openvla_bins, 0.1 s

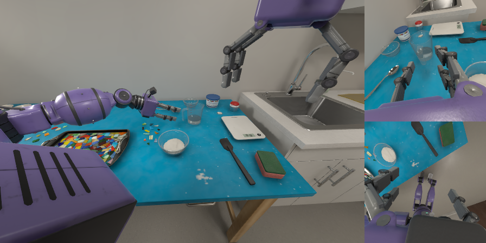R 165 -61 246, 0 82 57, 74 38 -55, 128. L -53 -57 653, 81 16 56, 42 52 -75, 60. Camera 439, 0 -82 -57

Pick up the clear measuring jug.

128 128 128 128 128 128 255 130 129 134 129 133 129 100
